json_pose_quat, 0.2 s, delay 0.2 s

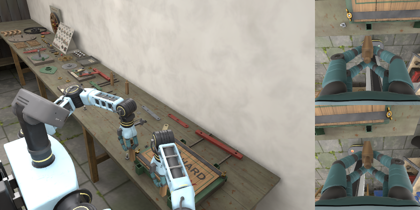R 414 -168 1032, 0 1 -100, -3 -100 -1, 16, tips 18 -16 130, 19 16 130, -19 5 126, -19 -6 126. L 421 82 1033, 0 0 -100, -3 -100 0, 16, tips 19 16 130, 19 -16 130, -19 -5 127, -19 5 127. Base. Camera -21 -644 1797, 55 65 -53, 78 -63 3
{"right": {"position": [0.414, -0.168, 1.032], "rotation": [0.004, -1.000, 0.014, -0.001], "gripper": 0.016, "thumb": [0.018, -0.016, 0.130], "index": [0.019, 0.016, 0.130], "middle": [-0.019, 0.005, 0.126], "ring": [-0.019, -0.006, 0.126]}, "left": {"position": [0.421, 0.082, 1.033], "rotation": [0.001, 1.000, -0.013, 0.002], "gripper": 0.016, "thumb": [0.019, 0.016, 0.130], "index": [0.019, -0.016, 0.130], "middle": [-0.019, -0.005, 0.127], "ring": [-0.019, 0.005, 0.127]}, "base": [0.000, 0.000, 0.000]}

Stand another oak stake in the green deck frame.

{"right": {"position": [0.414, -0.167, 1.033], "rotation": [0.003, -1.000, 0.014, -0.001], "gripper": 0.001, "thumb": [0.018, 0.003, 0.123], "index": [0.019, -0.014, 0.114], "middle": [-0.019, -0.011, 0.118], "ring": [-0.019, 0.010, 0.117]}, "left": {"position": [0.422, 0.083, 1.033], "gripper": 0.001, "thumb": [0.019, -0.001, 0.123], "index": [0.019, 0.014, 0.114], "middle": [-0.019, 0.011, 0.117], "ring": [-0.019, -0.011, 0.117]}, "base": [0.000, -0.025, 0.000]}
